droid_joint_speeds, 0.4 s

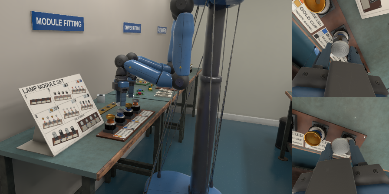R joints -38 0 110 0 -109 21, 355 1 931, 1 1 -100, 30 -95 -1, 45. L joints -3 -9 119 0 -110 41, 372 198 933, 1 0 -100, 61 -79 0, 45. Torso joints 779. Base. Camera 94 1486 1314, 11 -96 -25, -99 -12 4

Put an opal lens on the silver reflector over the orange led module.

[0.06, -0.25, 0.28, 0.00, -0.04, -0.06, 0.62, -0.01, 0.00, 0.00, 0.00, 0.00, 0.01, 0.62, 0.000, 0.000, 0.000, 0.000]
